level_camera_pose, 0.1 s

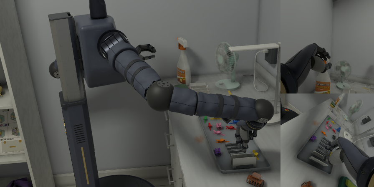R 316 678 1033, -1 100 0, -3 0 100, 10, tips 15 34 125, 24 59 125, 6 59 126, -10 40 66, -21 39 59. L 28 521 1758, 98 13 -16, -20 86 -48, 15, tips 15 -32 124, 21 -62 125, 4 -62 125, -13 -62 121, -28 -64 109. Base. Camera 753, -3 39 92, 100 8 0
R579670508499600500497500600010t500500500i500500500m500500500r500500500l500500500 L507630690598513484480586452015t500500500i500500500m500500500r500500500l500500500 B500500500

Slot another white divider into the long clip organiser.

R579670508499600500497500600009t500501500 Lt501500500
